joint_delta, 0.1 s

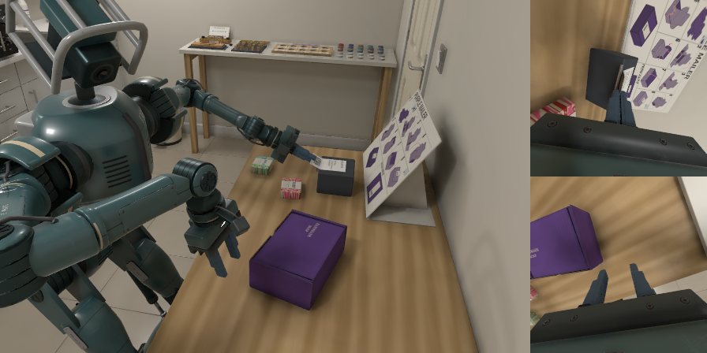R joints 107 48 -98 119 -85 77 -99, 422 -141 146, 19 15 -97, -16 -97 -18, 40. L joints 122 109 -138 124 -164 30 -26, 454 458 91, 91 9 -41, 41 6 91, 0. Torso joints 311. Base. Camera 688 -717 706, -27 82 -50, 95 32 1

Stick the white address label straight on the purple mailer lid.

R500501500501499500500500 L477502543512537510476501
